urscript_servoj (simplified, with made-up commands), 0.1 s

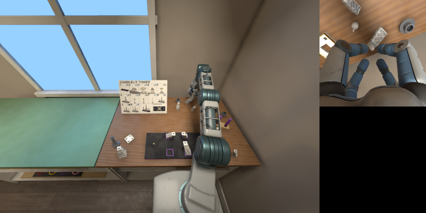R joints 22 -13 64 28 -1 77 -25, 798 -149 145, 19 -3 -98, 94 29 18, 32, tips 0 -26 158, 25 0 157, 0 25 158, -25 0 157. Torso joints 579. Base. Head 0 45. Camera 22 163 753, 70 0 -71, 0 -100 0
servoj([0.3777, -0.2261, 1.1095, 0.4926, -0.0104, 1.3409, -0.4326])
rq_move(204)
set_thumb([0.000, -0.026, 0.158])
set_index([0.025, 0.000, 0.157])
set_middle([0.000, 0.025, 0.158])
set_ring([-0.025, 0.000, 0.157])
set_torso([0.579])
set_base([0.000, 0.000, 0.0000])
set_head([0.0008, 0.7879])

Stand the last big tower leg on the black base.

servoj([0.3656, -0.2135, 1.1343, 0.4791, 0.0082, 1.3166, -0.4583])
set_ring([-0.026, 0.000, 0.157])
set_base([0.000, 0.000, 0.0002])
